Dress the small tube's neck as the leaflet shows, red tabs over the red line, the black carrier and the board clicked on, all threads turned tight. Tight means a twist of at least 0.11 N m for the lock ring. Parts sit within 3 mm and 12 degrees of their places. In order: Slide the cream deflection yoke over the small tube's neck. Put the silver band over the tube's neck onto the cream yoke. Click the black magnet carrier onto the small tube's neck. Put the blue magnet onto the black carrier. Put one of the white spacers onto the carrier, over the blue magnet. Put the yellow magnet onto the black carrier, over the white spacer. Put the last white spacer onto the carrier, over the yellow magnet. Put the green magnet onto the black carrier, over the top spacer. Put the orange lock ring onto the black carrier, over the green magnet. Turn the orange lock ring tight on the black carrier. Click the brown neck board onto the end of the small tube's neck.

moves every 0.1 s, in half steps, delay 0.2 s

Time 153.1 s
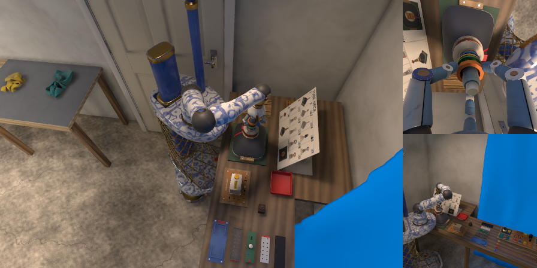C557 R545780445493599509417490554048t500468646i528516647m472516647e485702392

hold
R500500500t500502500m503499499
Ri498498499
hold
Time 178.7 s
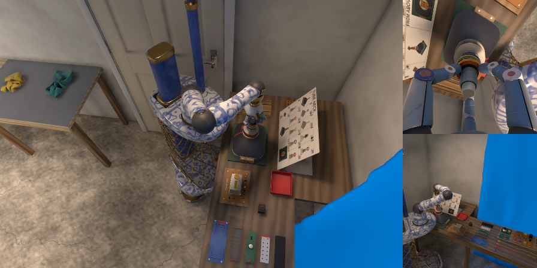C557 R544782445500600500408500538037t500474644i523513645m476512645e485701393

R500506500501614502500t500507498i487493495m513494495
R500506500503614501500t500508497i487492494m514494494
R499506498503616501500t500509497i486492494m515493494
R499506498501616502500t500510497i485491493m517492493e498452549
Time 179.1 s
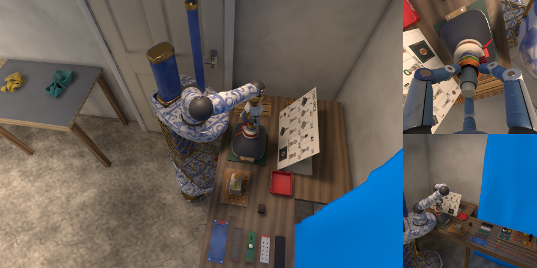C557 R545782445500600500467500595037t500474644i522513645m476512645e483690400

R497506499501616502500
R497506499501614502500
R497508499501616502500e504458557
R496508500501616502500e504462557
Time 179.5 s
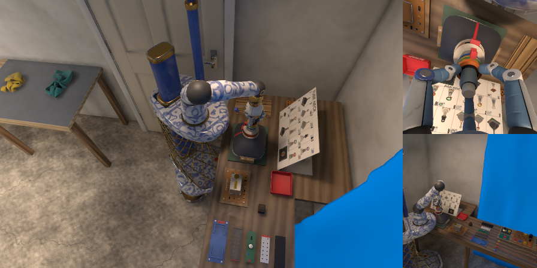C557 R545782445500600500550500587036t500474644i522514645m475512645e482679411

R496508500501616502500e505466559
R496508500501616502500e507470558
R496508500501614502500e508474556
R494508501503614501500e508480551
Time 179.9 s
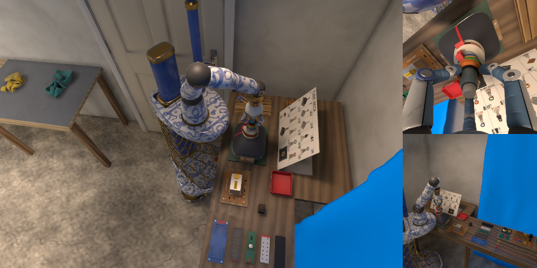C557 R545781445500600500598500520036t500475644i521515645m475513645e483670425

R494508501500614500500e508484547
R494510501501614502500
R494510501501616502500
R494510501501614502500
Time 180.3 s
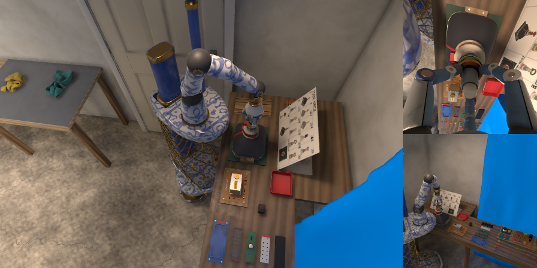C557 R545781445501600499580499440036t500476644i522515645m476514645e484665437

R495510502501616502500
R494510501500608500500i484489492m516490492
R495510502500568500500t500503498i489492495m511493495
Rt500495501i499499499m500499499
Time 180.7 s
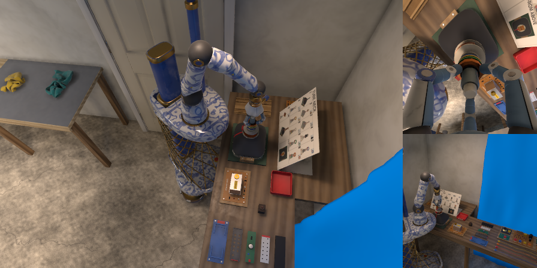C557 R545781445500600500507500400037t500476644i523515645m477514645e485663445

Rt500489502i507503501m493503501
Rt500488503i508505502m491504502
R496508502t500486503i509505502m489505502
Rt500488503i508506502m494503501
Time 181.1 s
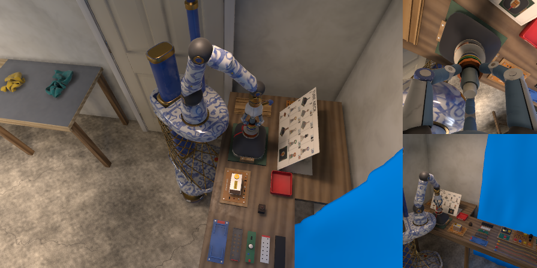C557 R545782445501600500478500403038t500475644i524514645m477514644e485663447

Rt500498501i509506503m498501501
R500502500501494502500t500502500m501500500e500504487
R498498501500460500500i499499500e499504483
R500500500500424500500i497498499
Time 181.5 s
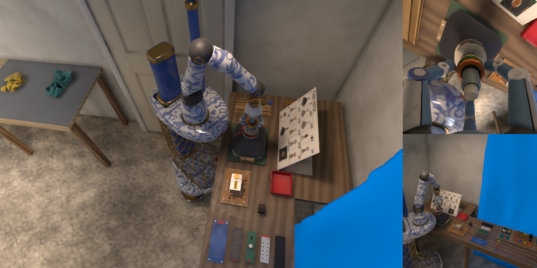C557 R545783445500600500478500403061t500461647i533519647m467519647e486663447

R500500500500404500500
R500500500500402500500
R500500500500402500500i499499500
R500500500501402502500e496512462
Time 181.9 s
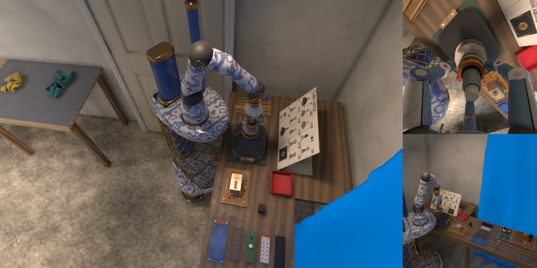C557 R545783445500600500525500403058t500463647i532519647m469518647e485664443

R500500500501402502500
R500500500502408499500
R500498500502444499500
R500500500500480500500
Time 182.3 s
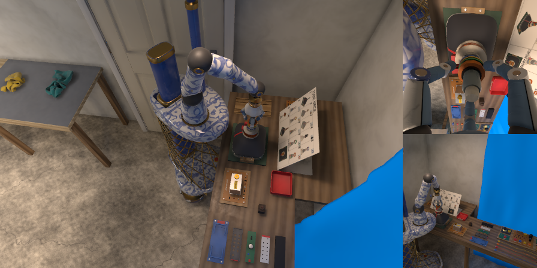C557 R544783445500600500583500445057t500463647i531518646m469518647e484666436

hold
R500500500
Rt500503500i498499500m502498500
Rt500506500i496498500m504497500
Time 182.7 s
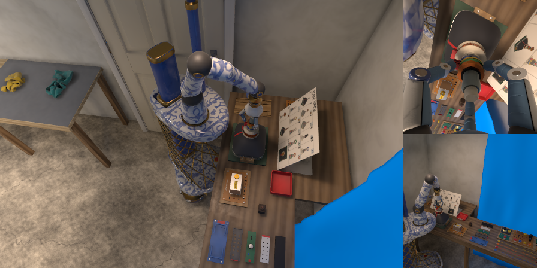C557 R545783445500600500595500468057t500463647i531518646m469518647e484667433

Ri496498500
Rt500506500i496498500m504498500
Rt500506500i500501500m500501500
Rt500503500
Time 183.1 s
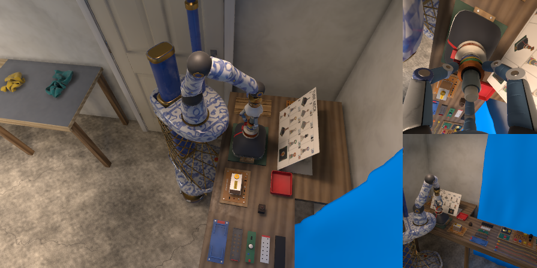C557 R545783445500600500595500468050t500469647i529517647m470517647e484667433

Rt500506497i491495497m509495497
Rt500511495i483490493m518489493
R502500499500502500500t500516493i477486490m523486490
R500500500500514500500i478488491m522488491
R500500500500528500500
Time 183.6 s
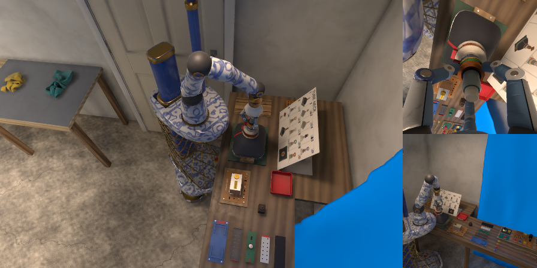C557 R544783445500600500595500467046t500472646i528516646m472516646e484667433

R500500500500534500500i479490492
R499500498500534500500e502496508
R499500498500536500500
R499500498500536500500i478491491
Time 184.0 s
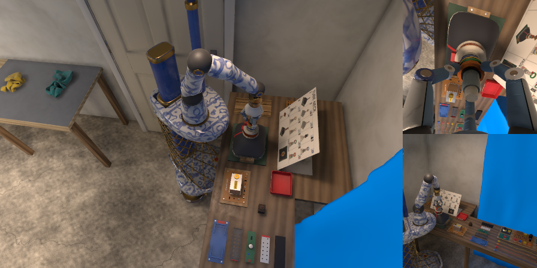C557 R545782445500600500586500449045t500472646i528514646m473516646e484666435

R500500500500534500500
R500500500500534500500i476493491m519487491
R499500498500536500500
R499500498501534502500
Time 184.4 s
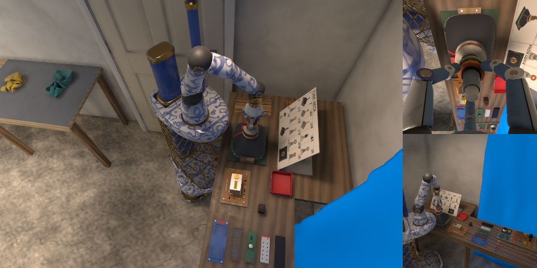C557 R545782445500600500570500429045t500472646i529514646m473517646e485665438

R499500498501524502500
R499500498498516501500
R499500498500494500500i476494491m518486491
hold
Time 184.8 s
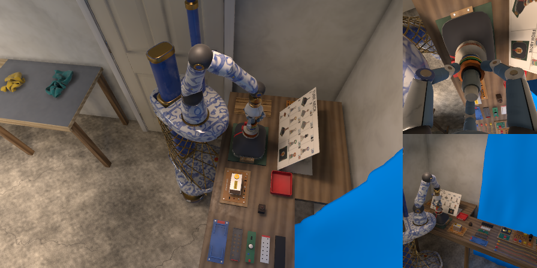C557 R545782445500600501554501416045t500472646i529514646m474517646e485665440

R499500498
hold
hold
R499500498500508500500
R499500498500516500500
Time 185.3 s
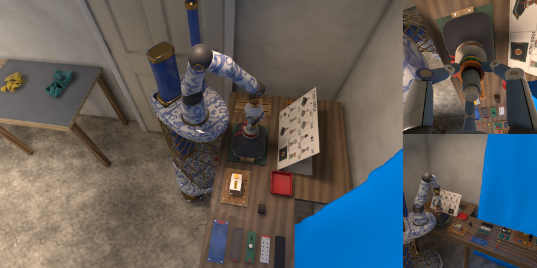C557 R545782445500600501557501418045t500472646i528515646m473515646e485665440

R499500498500514500500i476494491
hold
hold
Rt500512496i481496494m514490494
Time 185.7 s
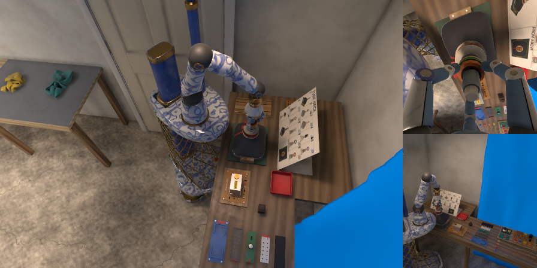C557 R545782445500600501551501414045t500472646i528514646m473516646e485664441

Rt500504499i493499499m505496499
Rt500499500i501500500m499500500
Rt500499500i501501500m499500500
Rt500499500i501501500m498501500
Rt500498500i501502500m498501500
Rt500494500i503504500m496502500
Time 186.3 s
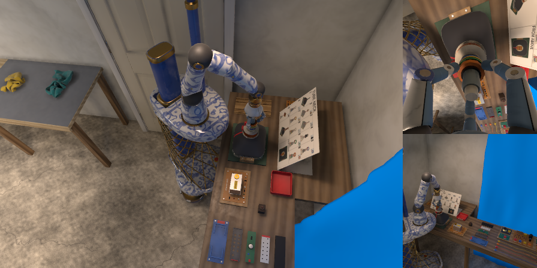C557 R545782445500600501550501414050t500469646i531515647m471517646e485664441

Rt500492500i504505500
Rt500494500i503504500
Rt500498500i500501500
R500496500t500497500i501501500m497501500
R500474500t500492500i505504500m493504500
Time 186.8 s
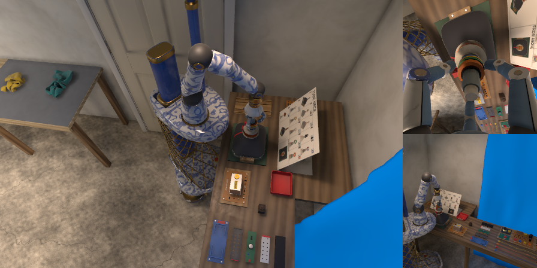C557 R545782445500600501550501414060t500462647i534519647m468519646e485664441

R500450500t500490500i507505500m491505500
R501434502
R504428505498496501500i504502500
R516426517498490501500t500499500
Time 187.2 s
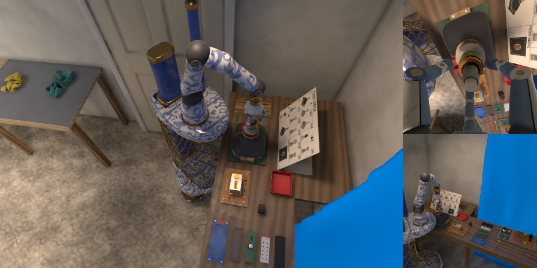C557 R545777445500600501550500414072t500455647i538522647m462522647e482663445

R528424531501484502500
R541428545501478502500
R551432558500474500500
R559448572502474499500
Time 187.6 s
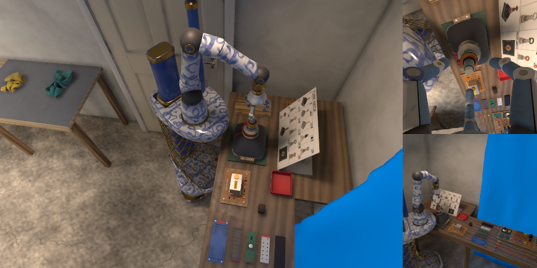C557 R548761449500600500556500417080t500452647i541524647m459524646e477660460

R562464582502472499500
R564486583500472500500e580530426
R565500589500474500500e596538445
R563512590502474499500
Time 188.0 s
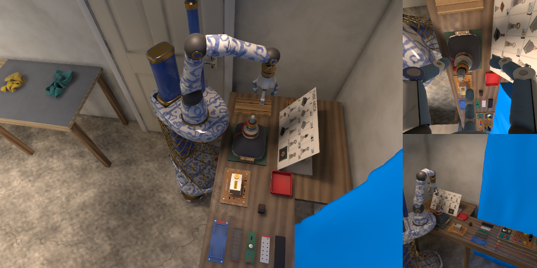C557 R560750463500600500571500430080t500452647i541524647m459524646e483662450

R561516589502474499500
R560522587501472497500
R559528585501472497500
R556536584501472497500e587554526
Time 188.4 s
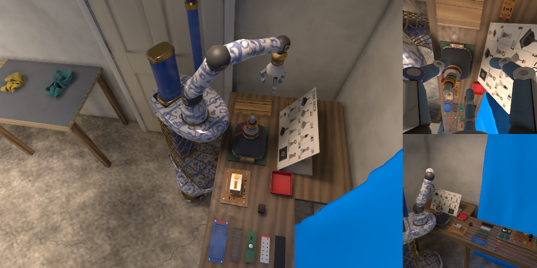C557 R573751482499600500583501445080t500452647i541524647m459524646e505671443

R554546579502470499500
R557554571502468499500
R559558566501466497500
R561562562501466497500
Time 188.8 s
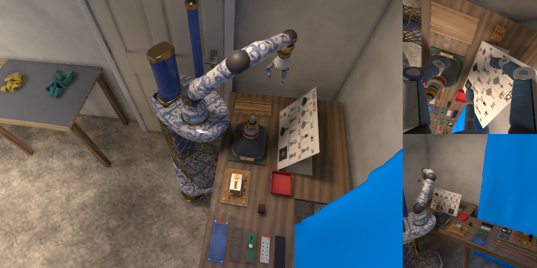C557 R586759500499600500593501464080t500452647i541524647m459524646e524683449

R565566556501466497500
R568570548501468497500
R568574537503468497500
R563580528503470497500
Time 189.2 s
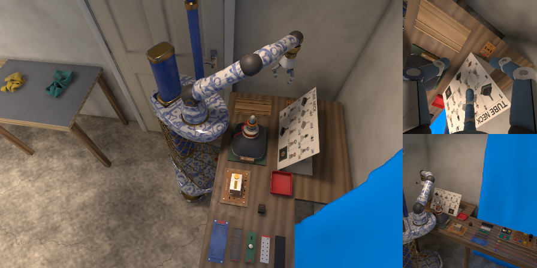C557 R599773513499600499599501488080t500452647i541524647m459524646e539698461

R562584520501472497500
R554592508501474497500e525592541
R544598495501478497500e518586525
R534600482501482497500e512576512
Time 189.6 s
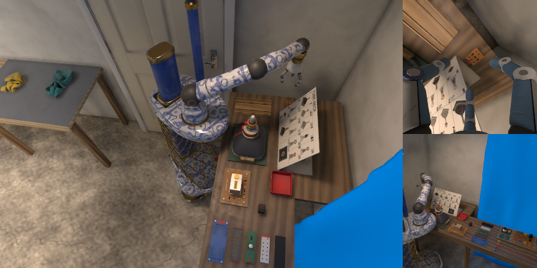C557 R612790520499600500599501510080t500452647i541524647m459524646e547718474

R525600478501484497500
R518600472501486497500
R513596470501488497500
R508578479499492498500
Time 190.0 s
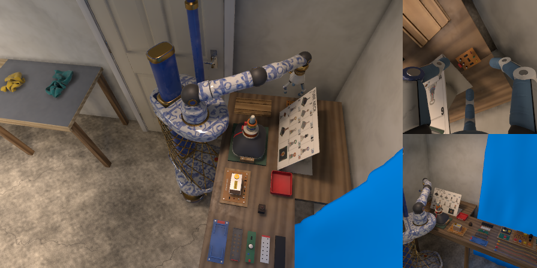C557 R619811518499600500597501525080t500452647i541524647m459524646e550735478

R504558489
R501528497
R499508498
hold
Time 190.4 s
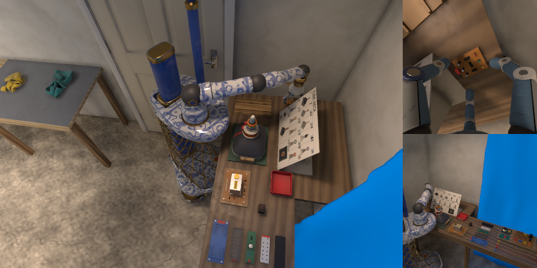C557 R621829514499600499595501531080t500452647i541524647m459524646e551746479

hold
hold
R500510500499500498500
R500522500
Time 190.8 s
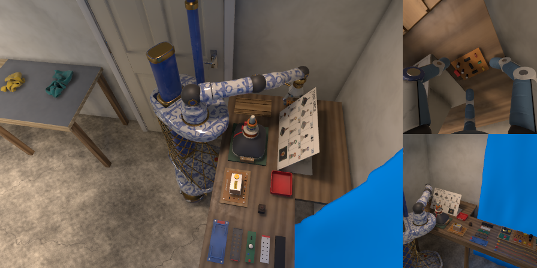C557 R621830514500600499595501531080t500452647i541524647m459524646e551747479

R501530502499500498500
R503532501
R500532500499500498500
R499526498
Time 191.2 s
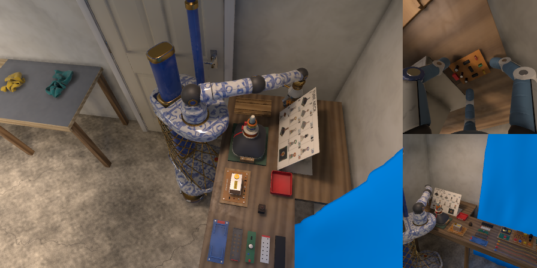C557 R621835514501600499595500531080t500452647i541524647m459524646e550749480

R499514498
hold
hold
Rt500503500i498499500m502499500
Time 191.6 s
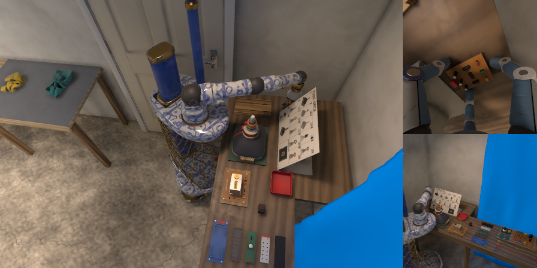C557 R621839513501600499595499531080t500452647i541524647m459524646e550753481

Rt500508500i496498500m504498500
Rt500505500
Rt500505500i496498500m504498500
Rt500504500i496497500m504498500
Rt500504500i496497500m504497500
Rt500501500i499500500m504497500
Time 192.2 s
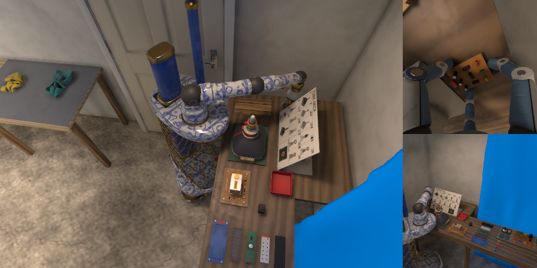C557 R621839513501600499595499531071t500458647i538522647m462522646e550753481

Ri499500500m501499500
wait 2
R500496500t500502500
R500484500
R500472500
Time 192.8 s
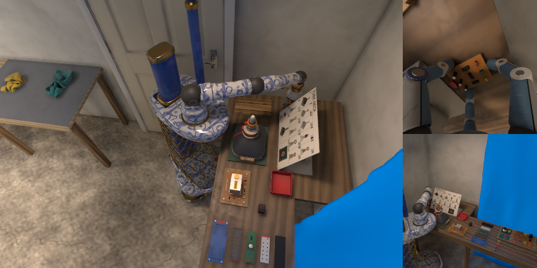C557 R621839513501600499595499531067t500459647i536521647m464521647e550753481

R500466500i499499500
R500468500
R500478500
hold
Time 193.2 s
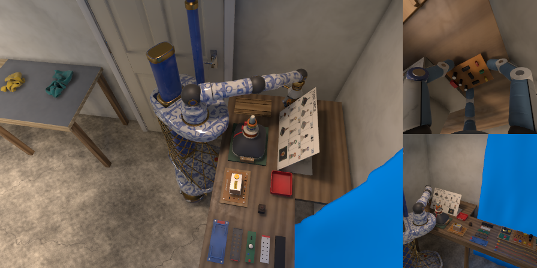C557 R621834514502600498595499530067t500460647i536521647m463521647e550749480

hold
hold
R485470511500502500500
R472442521500504500500e505438472
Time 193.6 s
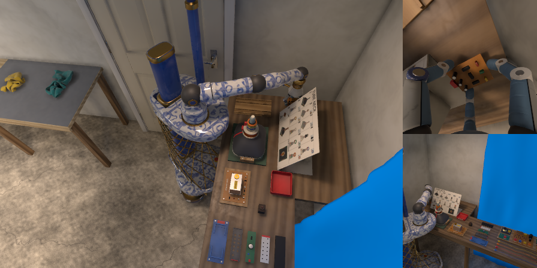C557 R621832514501600499595499531067t500460647i536521647m463521647e551747479

R462418526500506500500e501422469
R455408527501508502500e494416472
R449402523501510502500e489414472
R445402514501510502500
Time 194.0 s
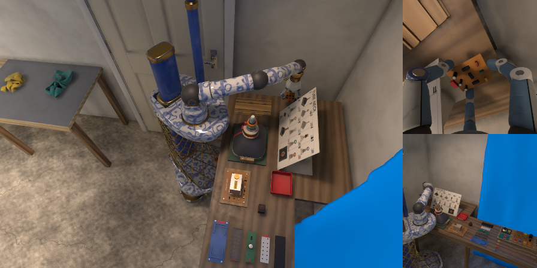C557 R615819518502600498596499527067t500460647i536521647m463521647e551736474

R441404501501512502500
R438408484501514502500
R436414470501516502500
R433418460501520502500
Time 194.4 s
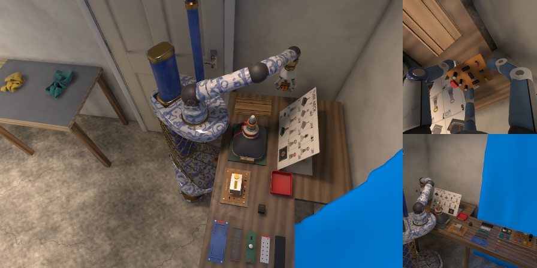C557 R603798520502600499598498519067t500460647i536521647m463521647e547716467

R432424452500524504500
R430428444500526504500e442424445
R432434439501530502500e433428445
R434440433501534502500e425430451
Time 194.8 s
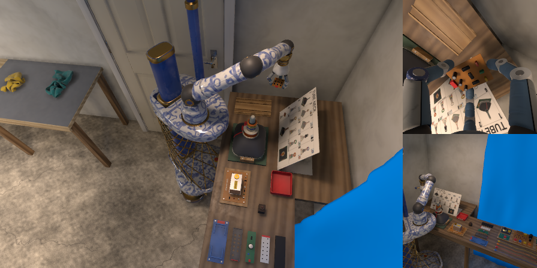C557 R589782511501600499600499503067t500460647i536521647m463521647e537696456

R434446427499536503500e417432459
R434450423499540503500
R434456418502542504500
R437462415502542504500
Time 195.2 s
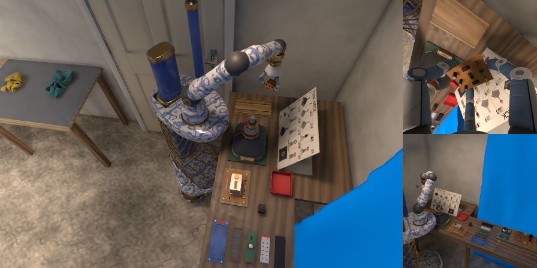C557 R575769497502600499598498478067t500460647i536521647m463521647e521680446

R441470410499544503500
R440476408499546503500e396458513
R440484407501548502500e399464529
R441490404501548502500e407466560
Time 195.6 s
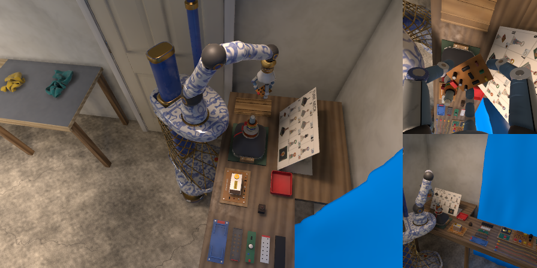C557 R561762478501600499586499448067t500460647i536521647m463521647e498667443

R441498404499548503500e425472625
R443508405500546504500e461488659
R445516404499546503500
R450510404500544500500
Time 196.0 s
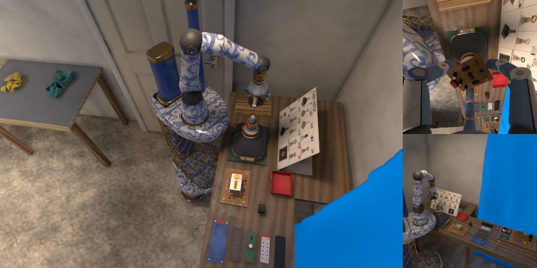C557 R548761458500600500562500422067t500460647i536521647m463521647e477660458

R453512412498540501500
R464512431498532501500
R480506465498518501500
hold
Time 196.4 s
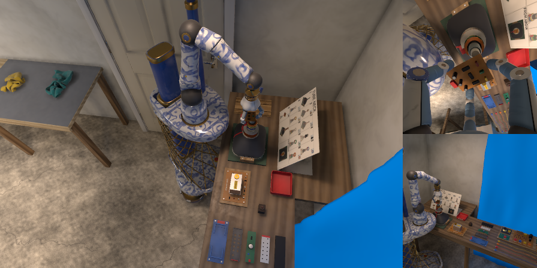C557 R538764439500600501536501407067t500460647i536521647m463521647e476660473

R499500498
hold
hold
hold
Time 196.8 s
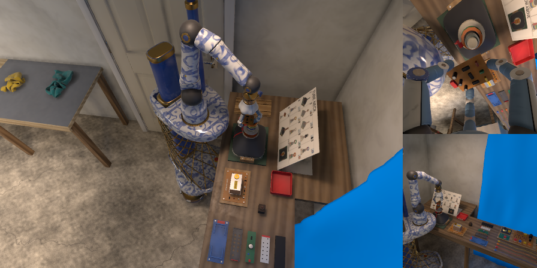C557 R536765436500600500531500405067t500460647i536521647m463521647e476660472

R515500513i499500500
R528500527
R535500533
R533502533
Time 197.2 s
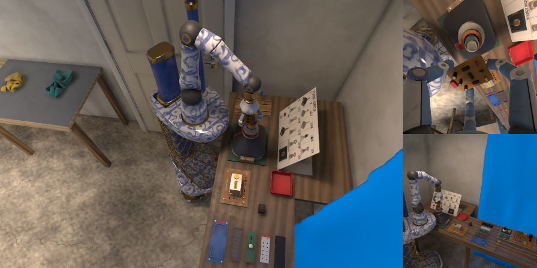C557 R538765438500600500531500405067t500460647i536521647m463521647e476660471

R526506528
R522510519e500506410
R513514509e502508427
R505514502e504506461
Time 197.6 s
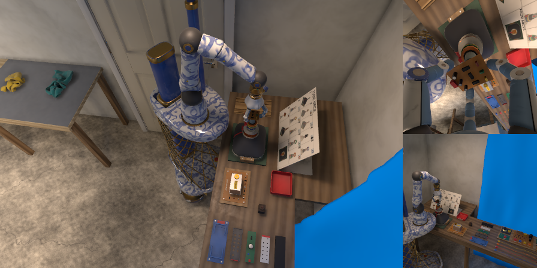C557 R544766444499600500531500405067t500460647i536521647m463521647e476660459

R499514503499500498500e504504480
R499514503e504502485
R500510500e505502491
hold
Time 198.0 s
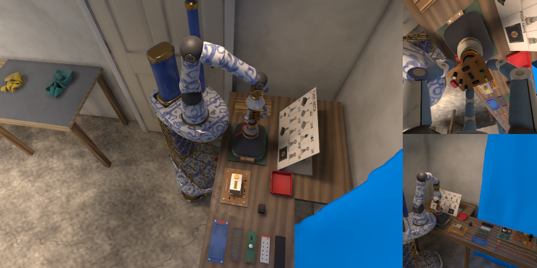C557 R545769445500600500531500405067t500460647i536521647m463521647e477661448

hold
R500498500
Rt500501500m501500500
Rt500501500
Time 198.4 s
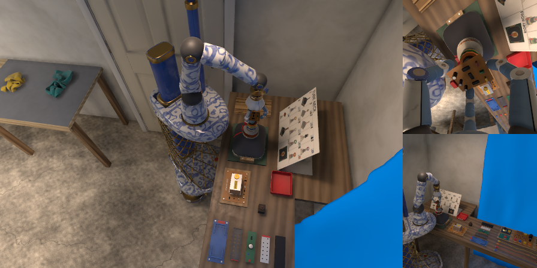C557 R545770445500600500531500405067t500460647i536521647m463521647e478662447

Rt500499500i501500500m499500500
Rt500498500i501501500m498500500
Rt500497500i502501500m498501500
Rt500497500i503502500m497502500
Rt500496500
